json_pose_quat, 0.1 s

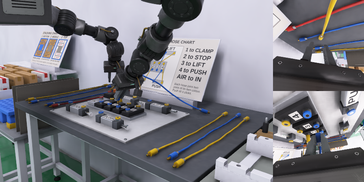R 396 -188 85, 10 66 -75, -99 15 0, 15. L 668 163 67, 28 43 -86, -83 56 0, 30. Camera -284 -935 345, 70 67 -23, 69 -72 1
{"right": {"position": [0.396, -0.188, 0.085], "rotation": [0.270, -0.609, 0.709, 0.232], "gripper": 0.015}, "left": {"position": [0.668, 0.163, 0.067], "rotation": [0.234, -0.451, 0.852, 0.127], "gripper": 0.030}}

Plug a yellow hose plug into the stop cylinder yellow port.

{"right": {"position": [0.396, -0.188, 0.079], "rotation": [0.274, -0.608, 0.708, 0.232], "gripper": 0.000}, "left": {"position": [0.667, 0.167, 0.056], "rotation": [0.242, -0.454, 0.847, 0.130]}}
